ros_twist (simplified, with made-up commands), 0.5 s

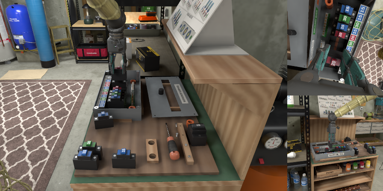R 775 46 163, 0 -1 -100, -89 45 0, 41. Camera 471 -845 558, 38 77 -50, 90 -44 1

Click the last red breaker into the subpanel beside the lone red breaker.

twist: {linear: {x: -0.001, y: 0.010, z: -0.009}, angular: {x: 0.00, y: 0.01, z: 0.05}}
gripper: {position: 0.030}
